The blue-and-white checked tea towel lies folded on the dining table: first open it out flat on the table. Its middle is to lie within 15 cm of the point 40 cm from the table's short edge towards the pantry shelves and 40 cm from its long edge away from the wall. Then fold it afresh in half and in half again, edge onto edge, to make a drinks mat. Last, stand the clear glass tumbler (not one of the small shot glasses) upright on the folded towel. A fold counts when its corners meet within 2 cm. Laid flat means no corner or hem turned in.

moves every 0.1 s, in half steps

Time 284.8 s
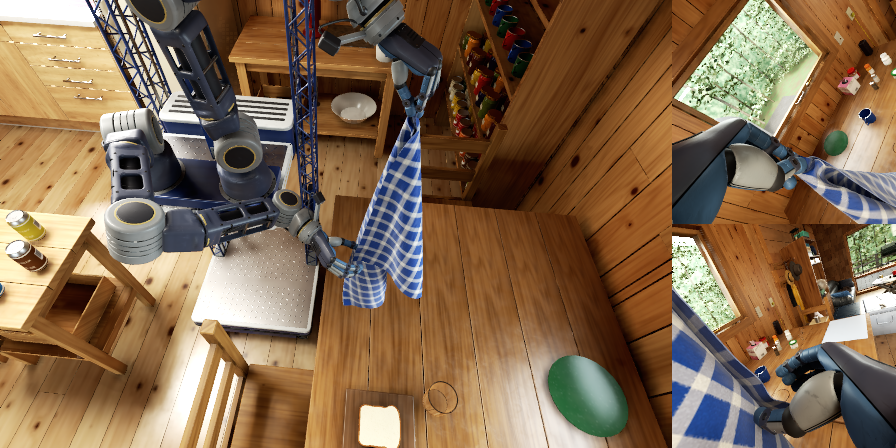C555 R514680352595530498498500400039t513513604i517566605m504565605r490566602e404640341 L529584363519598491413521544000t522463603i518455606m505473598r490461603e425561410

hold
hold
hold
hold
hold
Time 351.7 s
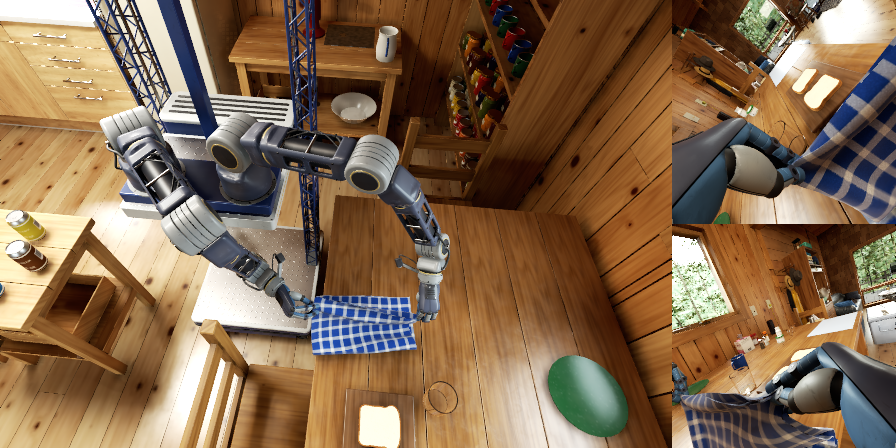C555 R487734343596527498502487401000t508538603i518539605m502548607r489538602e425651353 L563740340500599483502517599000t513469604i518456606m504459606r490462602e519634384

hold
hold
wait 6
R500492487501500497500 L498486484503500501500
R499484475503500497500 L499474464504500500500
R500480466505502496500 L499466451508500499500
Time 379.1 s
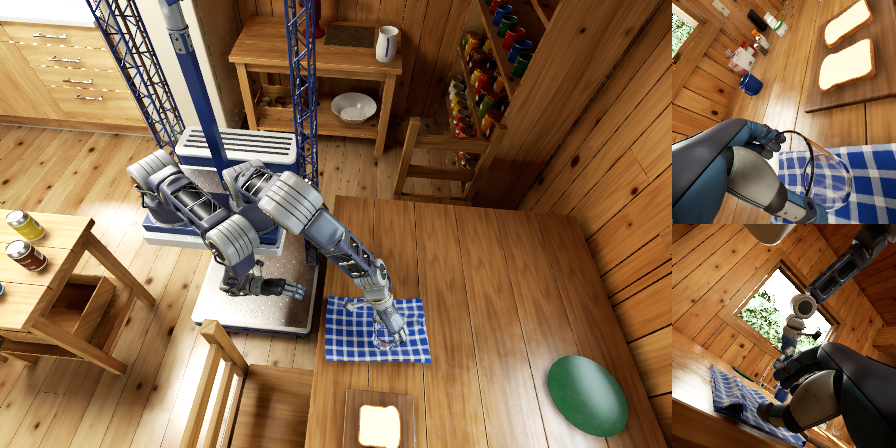C555 R472762368585553496550418472027t513519604i518559605m504559605r489559602e437681364 L537749333500600500432500573077t513506604i517415605m503417606r490419602e477635357

L463518544
L479530525
L489534511
L495530504
L501522502e502526482
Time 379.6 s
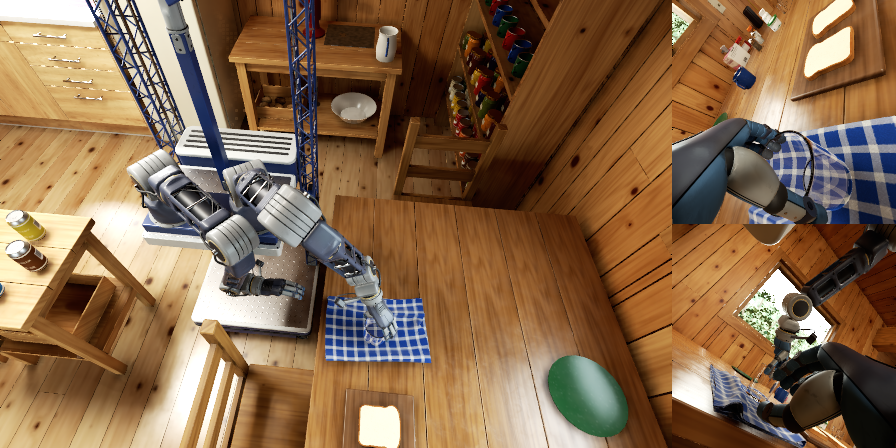C555 R472762368585553496550418472027t513519604i518559605m504559605r489559602e437681364 L533757338500600500432500573077t513506604i517415605m503417606r490419602e476640353

L501514502
hold
hold
hold
L499498503t500493501i500506501m500502500
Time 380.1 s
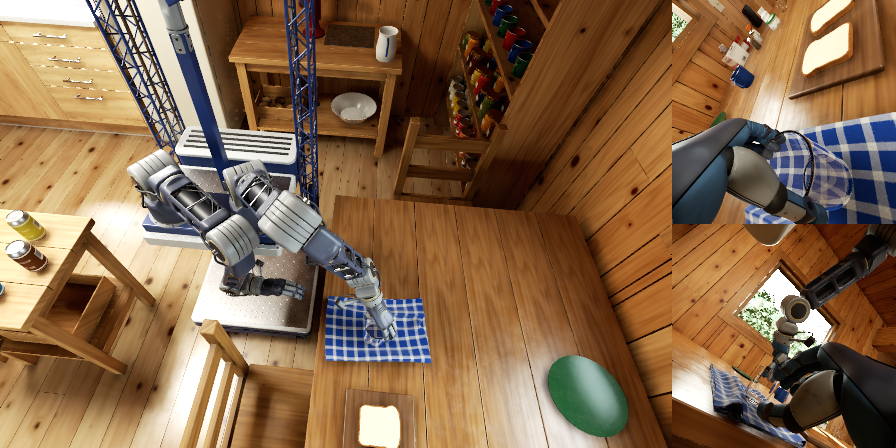C555 R472762368585553496550418472027t513519604i518559605m504559605r489559602e437681364 L533759338500600500432500573078t513506604i517415605m503417606r490419602e476643351

Lt501500500i500501500m501500500
Lt500502500i500498500m500498500r500498500
Lt500503499i500496499m500495500r500495500
Lt500507497i500490495m500489497r500487497
Lt499512493i500488493m500488495r500485495
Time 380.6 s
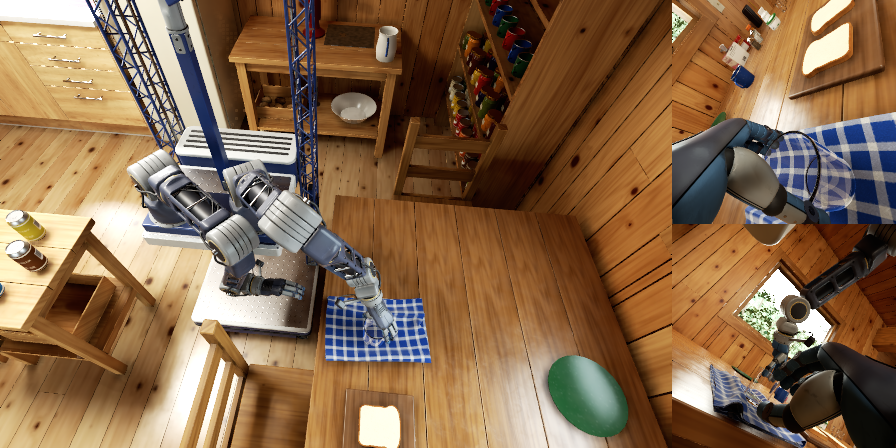C555 R472762368585553496550418472027t513519604i518559605m504559605r489559602e437681364 L533759338500600500432500573081t513512602i517409604m504409604r490410601e476643351

Lt500510495i500487492
Lt500505497i500493495m500495497r500494498
L498498501i500499498
Lt500499501
Li501500499
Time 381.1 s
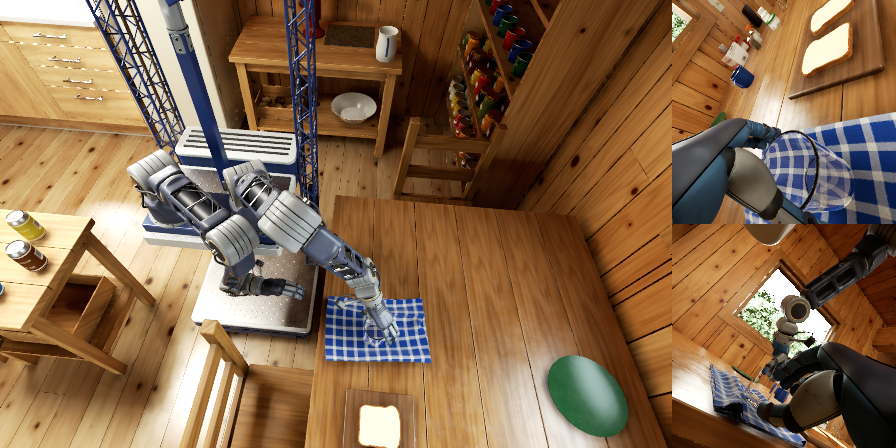C555 R472762368585553496550418472027t513519604i518559605m504559605r489559602e437681364 L533759338500600500432500573081t513519599i517405602m504402601r490402598e476643351

Li501498498
Li500498498
Li500497498
L499486503i500497498
L499464503i500497497
L499444503i500497497
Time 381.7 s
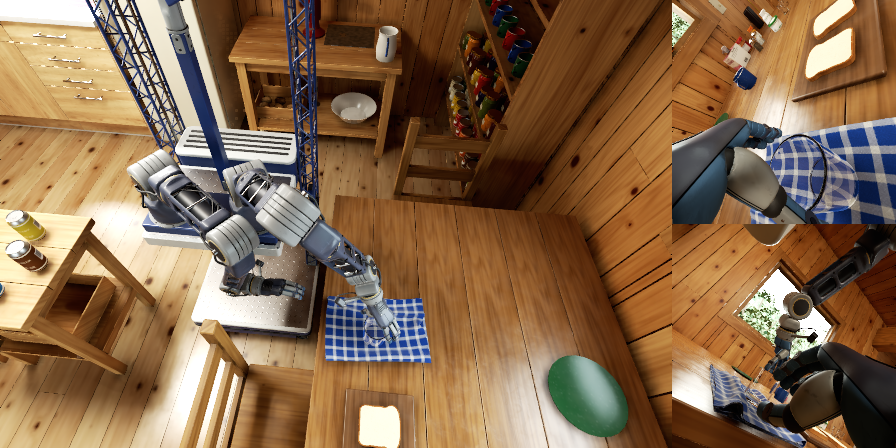C555 R472762368585553496550418472027t513519604i518559605m504559605r489559602e437681364 L533754338500600500432500573081t513519599i517406602m504402600r490402598e476640353

L499434503i500497497
L495428508500506500500i500497497
L487424518500516500500
L481420529500526500500i501497497e486434565
L475416537500534500500i501497497
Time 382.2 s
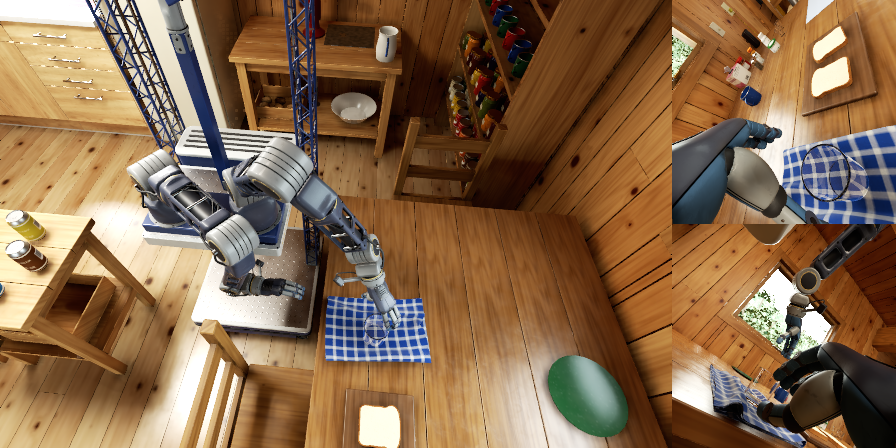C555 R472762368585553496550418472027t513519604i518559605m504559605r489559602e437681364 L530734342500600500443500582081t513519599i517406602m504402600r490402598e472623367

L474424538500534500500i501497497
L480442531500526500500i500497497
L488464519501516502500i500497497
L495484508i500497497
L497494503500502500500i500497497
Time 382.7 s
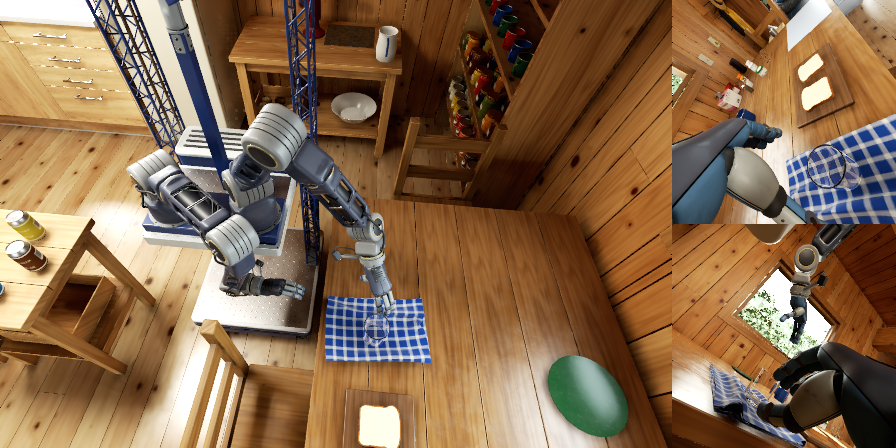C555 R472762368585553496550418472027t513519604i518559605m504559605r489559602e437682364 L527723347500600500458500591081t513519599i518406602m504402600r490402598e469613379

Li500497497
Li500497497
Li500497497
Li500497497
L501498502i500497497
Li500497497
hold
Li501497497
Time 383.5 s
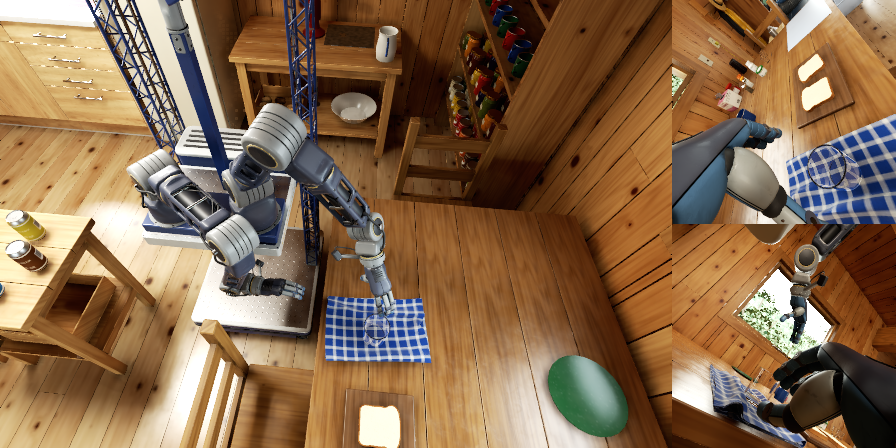C555 R472762368585553496550418472027t513519604i518559605m504559605r489559602e437681364 L527723347500600500458500591081t513519599i517406602m504402600r490402598e469613379

Li501497497
Li501497497
Li500497497
Li500497497
Li500497497
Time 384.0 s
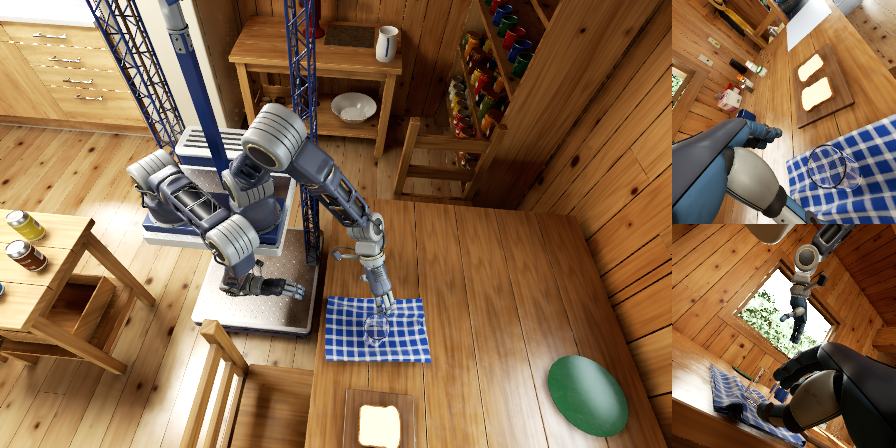C555 R472762368585553496550418472027t513519604i518559605m504559605r489559602e437681364 L527723347500600500458500591081t513519599i518406602m504402600r490402598e469613379

Li500497497
Li500497497
Li500497497
Li500497497
Li500497497
Li500497497
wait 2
Li501497497
Li501497497
Li500497497
Li500497497
Li500497497
Li500497497
Li500497497
Li500497497
hold
Li501497497
Li501497497
done
